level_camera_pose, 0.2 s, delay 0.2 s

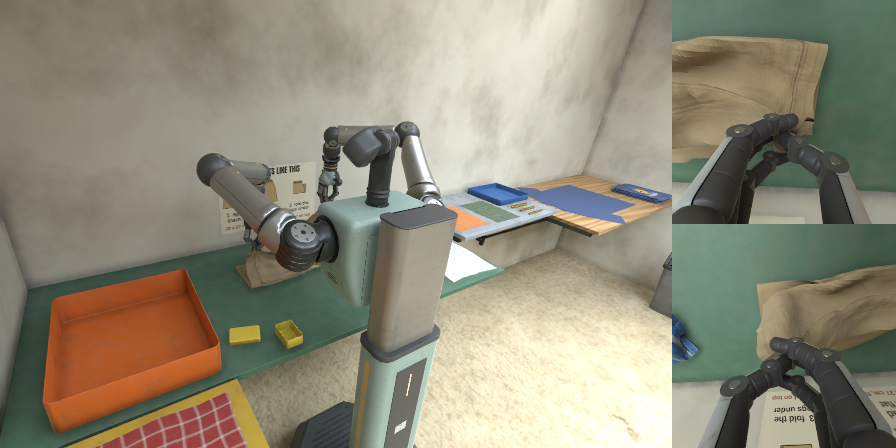R 4 570 1477, 0 100 0, -83 0 -55, 0, tips 0 0 141, 23 -6 142, 0 15 149, -23 -6 141. L -277 705 1292, -1 100 -1, -84 -1 -54, 0, tips 0 1 142, 23 6 141, 0 -15 149, -23 5 142. Base. Camera 830, 3 42 91, 100 -7 0
R501643619500600500417500445000t500500500i500500500m500500500r500500500 L431676573499600499416499446000t500500500i500500500m500500500r500500500 B500500500

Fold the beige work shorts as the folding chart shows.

R501642619499600500417500445000t500514491i500501500m500477491 L431676573499600500416499446000t500485491m500522491r500501499
